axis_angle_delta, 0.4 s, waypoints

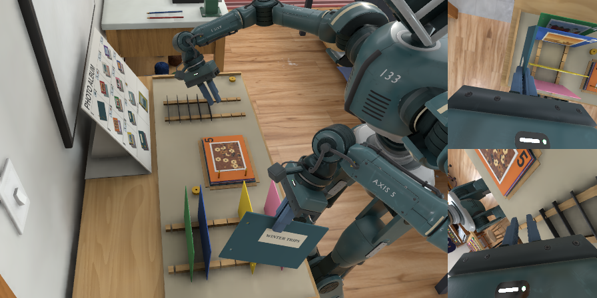R 433 -314 97, -39 44 -81, 72 -40 -57, 18. L 447 283 235, 39 9 -92, -9 -99 -14, 3. Base. Camera 698 691 884, -21 -69 -70, -97 25 5

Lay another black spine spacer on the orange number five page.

right position: -0.1 -4.1 -1.0; rotation: -0.45 -0.66 0.60 29.0
left position: 0.0 0.0 0.0; gripper: 0.0
base: 0.0 0.0 0.0
